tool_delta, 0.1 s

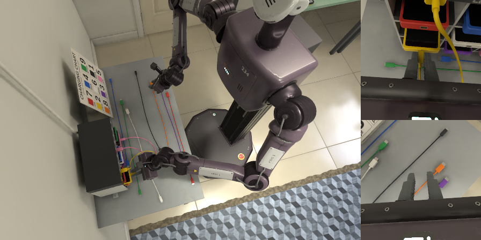R -101 1135 639, -53 81 26, 44 0 90, 21. L -165 1161 196, -67 71 -19, -27 0 96, 10. Base. Camera 1255, 3 93 37, 100 -4 0

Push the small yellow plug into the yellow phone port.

R500500500 L506500506500500500490 B500500500
